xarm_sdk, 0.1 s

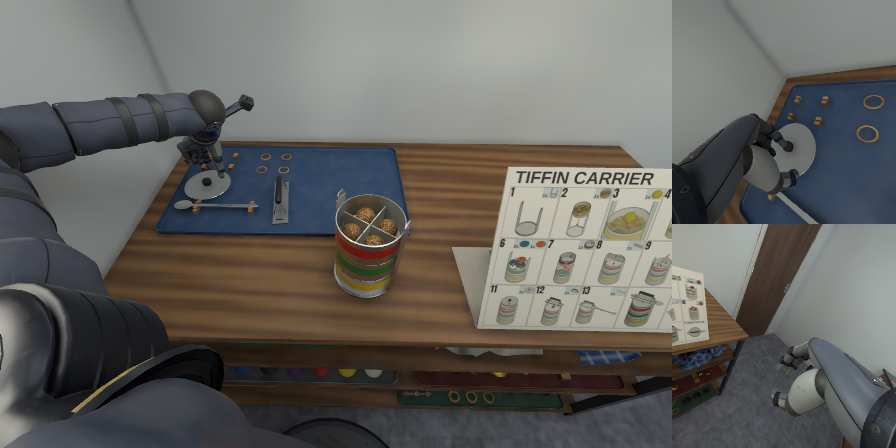R 208 -550 323, 35 -1 -94, 80 -52 30, 26, tips 15 26 124, 24 67 125, 6 67 125, -10 40 66, -21 39 59. L 481 605 80, 0 -1 -100, -21 -98 1, 24, tips 15 -20 124, 15 -74 126, 6 -43 74, -10 -40 66, -21 -39 59. Head 30 49. Camera 118 39 542, 57 33 -75, 50 -87 0
right.set_servo_cartesian([208.2, -549.9, 323.1, 162.1, -9.9, 59.9])
right.set_gripper_position(231)
right.move_thumb(15.1, 25.8, 124.0)
right.move_index(24.0, 66.7, 125.4)
right.move_middle(6.0, 67.1, 125.0)
right.move_ring(-10.1, 40.2, 66.1)
right.move_little(-21.2, 38.9, 59.2)
left.set_servo_cartesian([481.1, 605.0, 80.3, 179.6, -0.1, -12.3])
left.set_gripper_position(212)
left.move_thumb(15.0, -19.9, 124.4)
left.move_index(15.0, -74.4, 125.8)
left.move_middle(6.1, -43.4, 74.0)
left.move_ring(-9.8, -39.9, 65.9)
left.move_little(-21.1, -39.2, 59.3)
head.move(29.8, 48.6)

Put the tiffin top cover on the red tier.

right.set_servo_cartesian([207.9, -549.9, 323.1, 162.1, -9.9, 60.0])
right.move_thumb(15.0, 25.4, 123.8)
right.move_index(24.4, 66.2, 125.3)
right.move_middle(6.1, 66.8, 125.8)
right.move_ring(-10.1, 40.3, 66.0)
right.move_little(-21.2, 39.2, 59.0)
left.set_servo_cartesian([474.7, 638.4, 68.2, 180.0, 0.3, -4.8])
left.set_gripper_position(211)
left.move_thumb(15.2, -20.0, 124.4)
left.move_index(14.9, -73.9, 125.8)
left.move_middle(6.0, -43.7, 74.0)
left.move_ring(-10.0, -39.3, 65.4)
left.move_little(-21.0, -39.6, 59.4)
